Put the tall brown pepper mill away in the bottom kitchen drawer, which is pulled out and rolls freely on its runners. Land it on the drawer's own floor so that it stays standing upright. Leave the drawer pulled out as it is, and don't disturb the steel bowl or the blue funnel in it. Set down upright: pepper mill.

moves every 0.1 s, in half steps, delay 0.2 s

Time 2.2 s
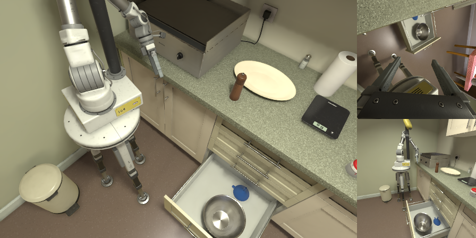C556 R481685439534582453533443424080e408569444

R407484577487470496500e497490482
R402474563489470486500e496486478
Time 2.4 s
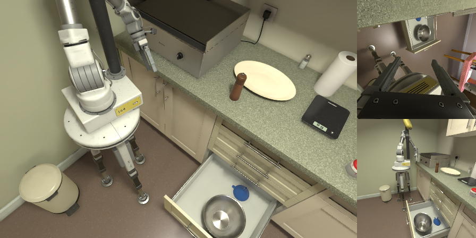C556 R472685447537580453542441431080e408567441

R398468549493470481500e495486474
R394464529498470477500e497482466
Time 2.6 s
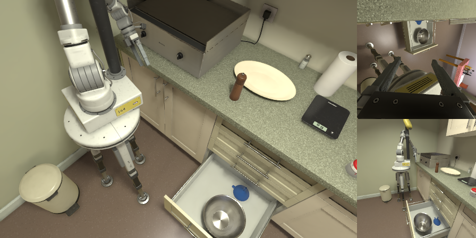C556 R463683454544577454547437438080e408566439

R391460510506470473500e497480462
R393458489513472470500e497480460
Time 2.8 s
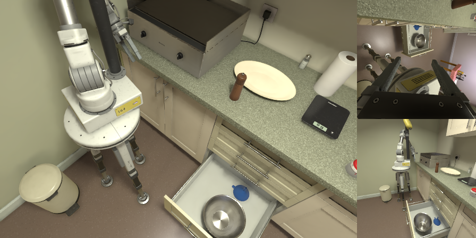C556 R453680459554573458548432445080e407565437

R392458477517474472500e494484465
R396458465520478473500e492488471
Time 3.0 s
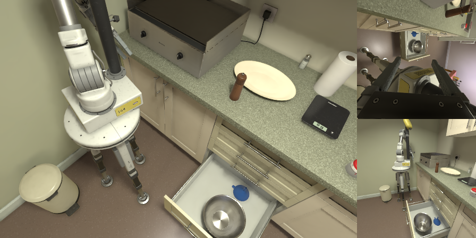C556 R442676459565568466547429448080e407563433

R398454458522478473500e488492478
R404450449522480475500e488496484
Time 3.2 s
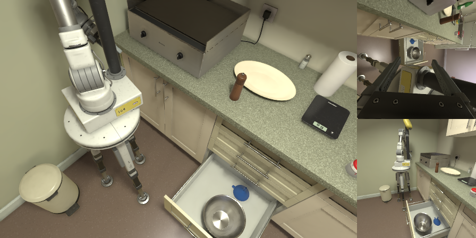C556 R432671457574563476545428447080e407561429

R409444442519480476500e487498488
R417438434516484480500e489498488
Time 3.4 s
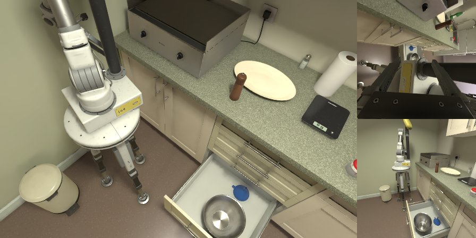C556 R424668454579559484543428445080e406560427

R427432429511486482500e492496485
R438420426505488489500e506488473
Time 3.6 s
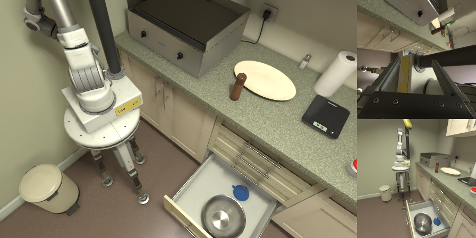C556 R413661447585552497541429443080e404560425

R454410422498492493500e525480457
R476404424491500502500e546470428
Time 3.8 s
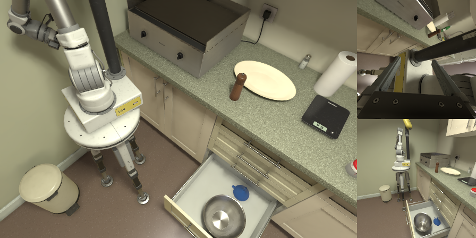C556 R406654440588547503540429442080e404559423

R497398430485508508500e558464379
R512400437483512514500e547468324
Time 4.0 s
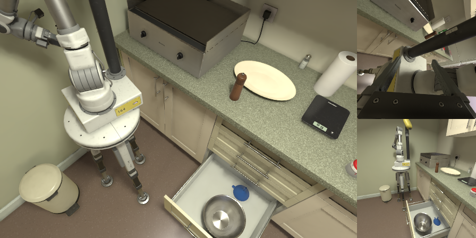C556 R403647435589546506541429443080e406557419

R520408445483516516500e521488298
R522414454484518518500e505512306
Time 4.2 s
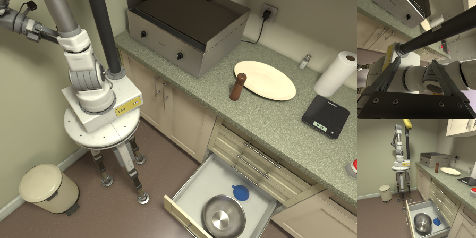C556 R402635426587549501542428445080e411554408

R527410458488524521500e490532320
R531406459493526525500e483540351
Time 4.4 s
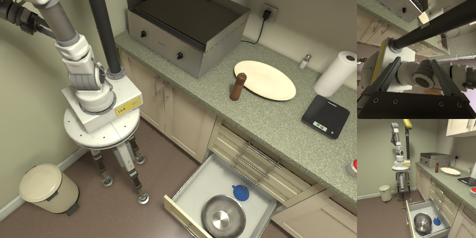C556 R404626421584554494543427447080e414552388

R527414464500528523500e457548375
R520432475505524520500e412562395
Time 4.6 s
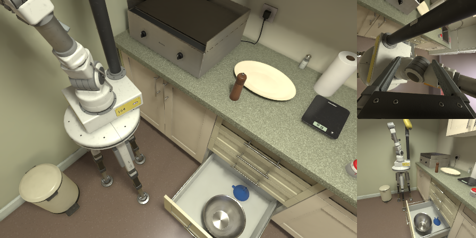C556 R407617417578560485545429446080e414555371

R514444481508522515500e359582413
R506448481513522514500e329596437
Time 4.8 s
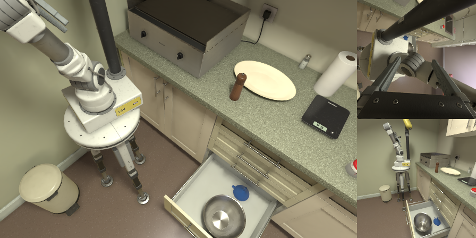C556 R409610414573566480546432443080e411559357

R500454479517522513500e316606480
R494464479519522514500e316614517
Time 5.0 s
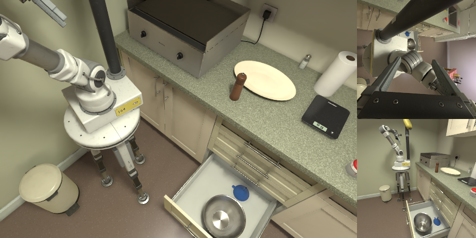C556 R411605412567570476545436438080e398567348

R488478478520518510500e335614544
R486490477521516508500e339624580
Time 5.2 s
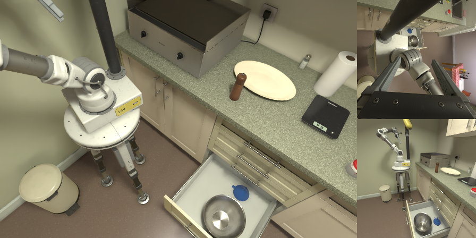C556 R411599410560576476543444429080e381577345

R496512478524516503500e374614576
R518538480530520498500e434582525
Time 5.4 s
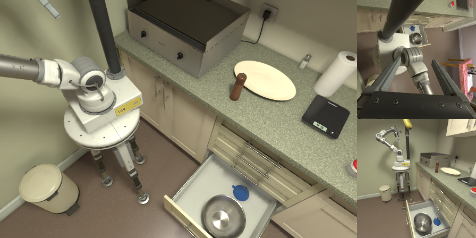C556 R409597408556580478540451423080e364588348

R553558484533522493500e500538458
R588564492532524489500e535506431
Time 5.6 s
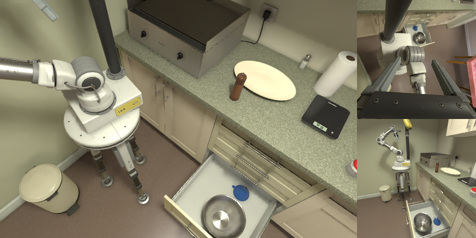C556 R409599406554582482536458417080e350600357

R606558502529524486500e546486436
R617552505529526488500e530482467
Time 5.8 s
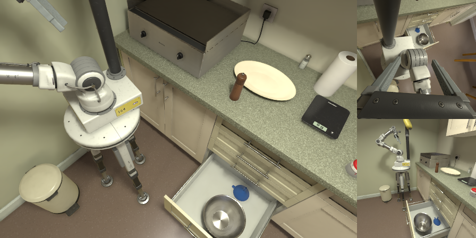C556 R413604404554583486530465411080e349604354

R621542498528528491500
R621538492529532494500
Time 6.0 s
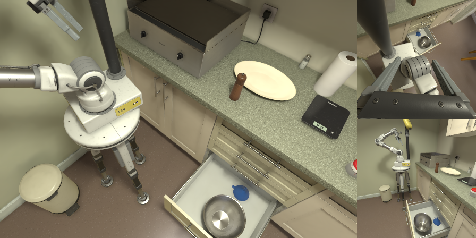C556 R426611404557581490519475405080e353603347

R623532486526534495500
R624530482525534499500
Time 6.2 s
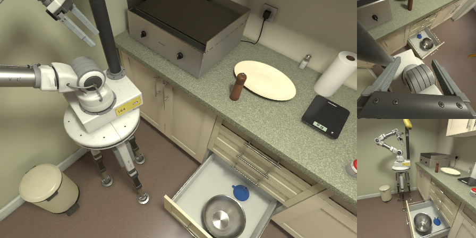C556 R437615404558581492509484402080e354601347

R625528485523532500500
R623530486522530502500
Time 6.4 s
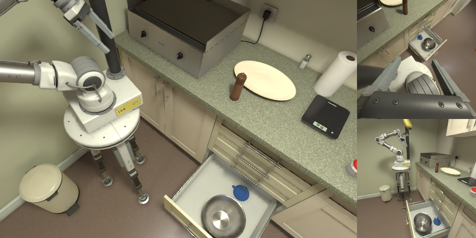C556 R449618402558581493497493400080e354598350

R624530488520530502500e552406573
R625532493518528503500e571400577
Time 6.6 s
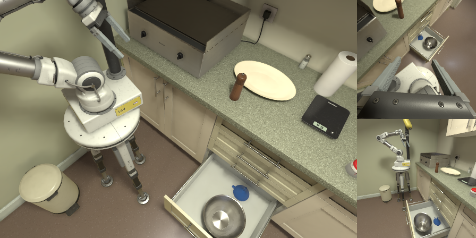C556 R461621401556583494487501401080e357591356

R626530497514522502500e592400571
R625530501513518504500
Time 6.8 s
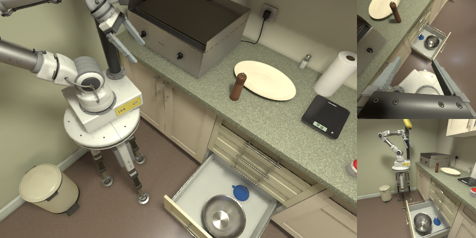C556 R473624400554584494477508403080e361582362

R626530505513512506500
R624528511512508508500
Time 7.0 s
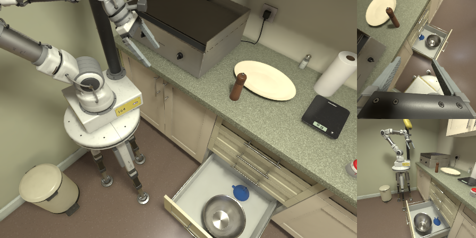C556 R485627400552585494470512405080e370572369

R625524516513502512500
R623520521514496515500
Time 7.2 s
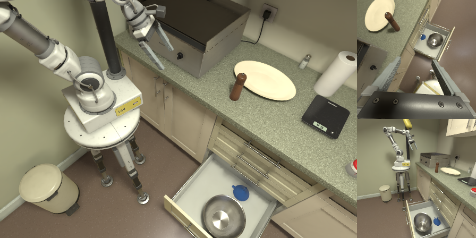C556 R496630400550587496466515407080e381563375

R622518525513490518500
R620516531513484520500
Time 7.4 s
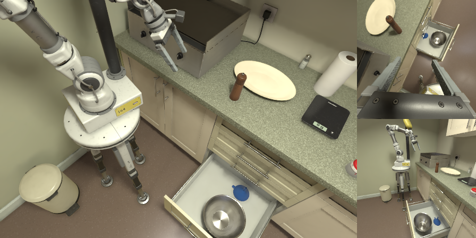C556 R508632402545589500464518408080e395557379

R620518537511480520500
R617522541509476519500
